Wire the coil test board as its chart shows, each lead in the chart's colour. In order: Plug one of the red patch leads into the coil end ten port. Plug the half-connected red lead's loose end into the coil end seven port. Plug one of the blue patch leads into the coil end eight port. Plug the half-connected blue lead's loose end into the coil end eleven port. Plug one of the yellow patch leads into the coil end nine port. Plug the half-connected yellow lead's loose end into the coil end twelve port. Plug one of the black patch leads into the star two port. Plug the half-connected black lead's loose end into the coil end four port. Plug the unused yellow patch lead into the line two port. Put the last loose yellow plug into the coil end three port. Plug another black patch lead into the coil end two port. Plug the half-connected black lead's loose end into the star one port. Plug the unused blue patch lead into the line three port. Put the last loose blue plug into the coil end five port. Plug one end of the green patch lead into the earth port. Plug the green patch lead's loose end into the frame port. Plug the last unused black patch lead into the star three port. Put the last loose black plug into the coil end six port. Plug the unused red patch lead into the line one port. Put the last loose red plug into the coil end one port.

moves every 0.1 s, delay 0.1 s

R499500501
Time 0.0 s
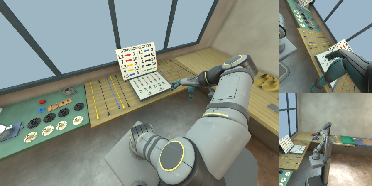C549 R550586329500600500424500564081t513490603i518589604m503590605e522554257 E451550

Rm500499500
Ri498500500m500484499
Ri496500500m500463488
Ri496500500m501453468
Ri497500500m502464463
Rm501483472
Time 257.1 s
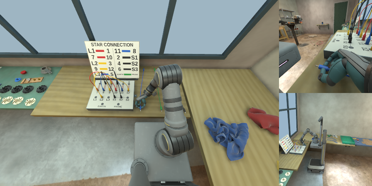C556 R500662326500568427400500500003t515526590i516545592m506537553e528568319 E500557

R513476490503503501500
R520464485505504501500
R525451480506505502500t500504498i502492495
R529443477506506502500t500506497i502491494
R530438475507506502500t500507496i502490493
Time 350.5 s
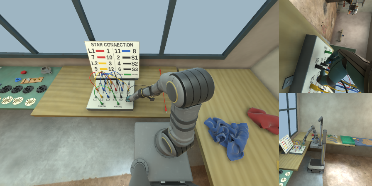C556 R483646343455567559421501439013t514521590i514558591m505537562e531547291 E500557

R543504515521497510500
R548505519522496510500
R553506523523495510500
R558507526522494508500
R562508529521493506500
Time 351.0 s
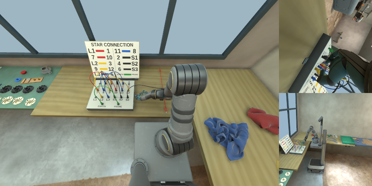C556 R501646350443539573424508436013t514521590i514558591m505536562e535552303 E500557

R564508531518491503500
R565508532514490500500
R565508533509490495500
R566509533505490491500e520531521
R565508533500491486500
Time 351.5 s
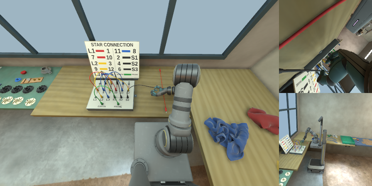C556 R528649364432518571432522430013t514521590i514558591m505536562e545567320 E500557

R563508533496491482500
R560507532493492479500
R557507530491493476500
R552506526489493474500
R546505523488494473500
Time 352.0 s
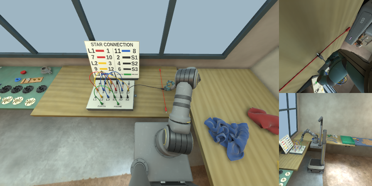C556 R555653377430539559451533419013t514521590i514558591m505536562e552579326 E500557

R538504520487494473500
R531503517487495473500
R523502513487495472500
R515501508487495472500
R505500503487494471500
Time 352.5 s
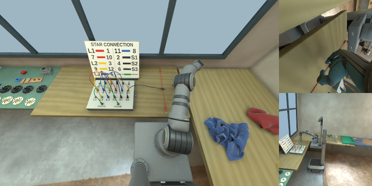C556 R572657385448574542473532409013t514521590i514558591m505536562e554590330 E500557

R495499498487495471500
R484497493487495470500
R474495487487496470500
R464494479488497469500
R457493473488497469500
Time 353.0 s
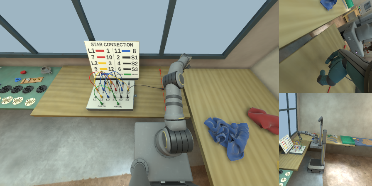C556 R570657383484596522493521403013t514521590i514558591m505536562e539589332 E500557

R452493468489498469500
R451492466489499471500
R455493467491500474500
R461494470492500478500
R470496476494500484500
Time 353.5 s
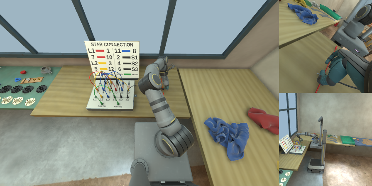C556 R553654369528596508502507400013t514521590i514558591m505536562e510585322 E500557

R478497481495500489500
R486498487496500493500
R491499492498500495500
R496499496
hold
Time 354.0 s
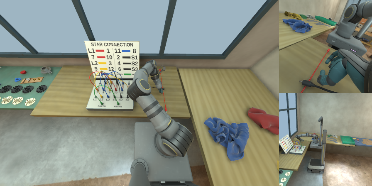C556 R543652361545589502504501400013t514521590i514558591m505536562e499586315 E500557

hold
hold
R502502505499498500500t500498500i500502500
R503504510500497499500
R505508518500494497500e500520508
R506511524500491495500e499528509
